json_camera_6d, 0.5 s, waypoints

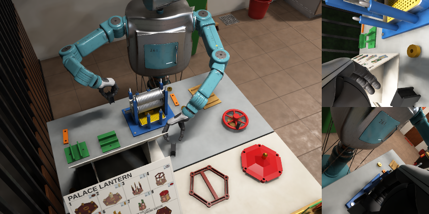R -264 -65 1447, 0 65 76, 81 -44 38, 20, tips 16 28 124, 21 63 125, 4 63 125. L 65 152 1380, -3 97 26, 100 4 -4, 42, tips 15 -18 124, 21 -75 125, 4 -76 125. Base. Camera 1246, 0 -65 -76
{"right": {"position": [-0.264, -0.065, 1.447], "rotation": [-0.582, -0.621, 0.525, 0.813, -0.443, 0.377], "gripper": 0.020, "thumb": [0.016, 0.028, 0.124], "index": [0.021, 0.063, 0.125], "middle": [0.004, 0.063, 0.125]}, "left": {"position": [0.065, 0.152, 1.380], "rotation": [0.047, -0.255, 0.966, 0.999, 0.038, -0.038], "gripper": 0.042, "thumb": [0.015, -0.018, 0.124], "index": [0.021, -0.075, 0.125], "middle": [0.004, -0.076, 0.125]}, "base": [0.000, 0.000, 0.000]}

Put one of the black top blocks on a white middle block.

{"right": {"position": [-0.148, -0.113, 1.342], "rotation": [-0.404, -0.701, 0.588, 0.915, -0.308, 0.260], "gripper": 0.005, "thumb": [0.018, 0.048, 0.117], "index": [0.020, 0.050, 0.121], "middle": [0.005, 0.055, 0.122]}, "left": {"position": [0.065, 0.152, 1.379], "rotation": [0.047, -0.255, 0.966, 0.999, 0.038, -0.038], "gripper": 0.042, "thumb": [0.015, -0.019, 0.124], "index": [0.021, -0.076, 0.125], "middle": [0.004, -0.075, 0.125]}, "base": [0.000, 0.000, 0.000]}
